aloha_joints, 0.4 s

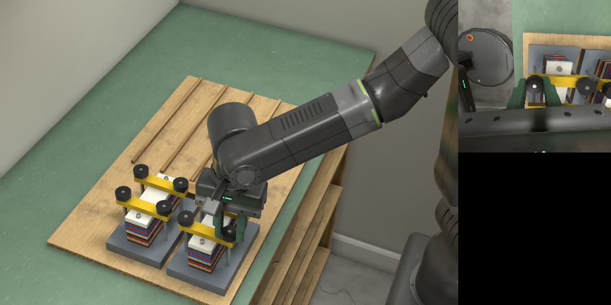R joints -34 24 93 0 63 -64, 452 184 125, 0 0 -100, 99 14 0, 27. Torso joints 412. Base. Camera 153 911 1008, 29 -69 -66, -91 -41 3
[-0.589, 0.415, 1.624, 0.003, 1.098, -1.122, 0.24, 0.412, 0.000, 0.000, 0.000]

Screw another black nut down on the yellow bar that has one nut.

[-0.591, 0.414, 1.625, -0.001, 1.098, -0.138, 0.15, 0.412, 0.000, 0.000, 0.000]
